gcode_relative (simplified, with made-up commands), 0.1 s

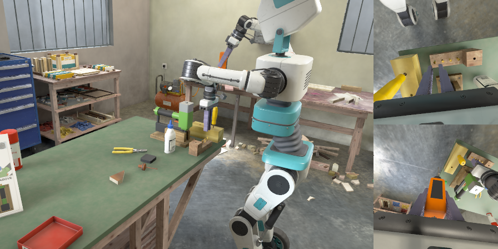R 428 -194 1166, 42 7 -91, -17 99 0, 42. L 387 30 852, 0 1 -100, 5 100 1, 18. Base. Camera -213 1430 1429, 43 -83 -35, -88 -48 5

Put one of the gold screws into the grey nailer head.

T1 G91 G1 X0.0 Y0.0 Z0.0 A0.0 B0.0 C0.0 S31.9
T2 G91 G1 X-0.8 Y-0.8 Z-8.3
